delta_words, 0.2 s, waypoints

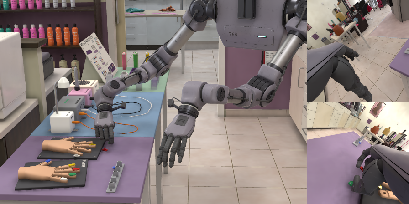R -192 726 1749, 7 97 -25, 3 -25 -97, 11, tips 15 29 108, 22 65 110, 5 43 74, -11 40 66, -27 38 60. L 41 600 1331, -11 99 -9, 48 14 87, 96, tips 15 12 123, 26 -105 124, 5 -106 125, -16 -106 122, -40 -102 103. Base. Camera 739, -1 30 95, 100 2 0

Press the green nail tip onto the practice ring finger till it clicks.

R up 1 away 1 tipaway 0 open 1t500499501i500500500m500500499r500500499l500500499 L right 0i500500500m500500500 B500500500
